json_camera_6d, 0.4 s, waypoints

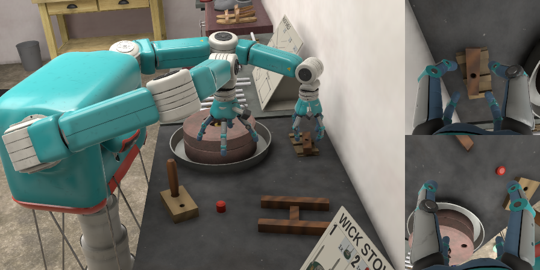R 69 11 1295, 7 88 47, -98 -1 18, 126, tips 0 -79 120, 78 0 120, 0 79 120, -78 0 120. L 339 -6 1494, 8 88 47, -81 33 -48, 75, tips 0 45 123, 44 0 123, 0 -44 123, -44 0 123. Base. Camera 785, -8 -88 -47
{"right": {"position": [0.069, 0.011, 1.295], "rotation": [-0.164, 0.479, -0.863, -0.984, -0.015, 0.178], "gripper": 0.126, "thumb": [0.000, -0.079, 0.120], "index": [0.078, 0.000, 0.120], "middle": [0.000, 0.079, 0.120], "ring": [-0.078, 0.000, 0.120]}, "left": {"position": [0.339, -0.006, 1.494], "rotation": [0.580, 0.345, -0.738, -0.810, 0.334, -0.481], "gripper": 0.075, "thumb": [0.000, 0.045, 0.123], "index": [0.044, 0.000, 0.123], "middle": [0.000, -0.044, 0.123], "ring": [-0.044, 0.000, 0.123]}, "base": [0.000, 0.000, 0.000]}

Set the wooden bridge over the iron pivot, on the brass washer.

{"right": {"position": [0.069, 0.010, 1.295], "rotation": [-0.163, 0.479, -0.863, -0.984, -0.014, 0.178], "gripper": 0.126, "thumb": [0.000, -0.079, 0.120], "index": [0.078, 0.000, 0.120], "middle": [0.000, 0.079, 0.119], "ring": [-0.078, 0.000, 0.120]}, "left": {"position": [0.340, 0.001, 1.497], "rotation": [0.579, 0.345, -0.739, -0.811, 0.334, -0.480], "gripper": 0.066, "thumb": [0.000, 0.040, 0.123], "index": [0.039, 0.000, 0.123], "middle": [0.000, -0.039, 0.123], "ring": [-0.039, 0.000, 0.123]}, "base": [0.000, 0.000, 0.000]}
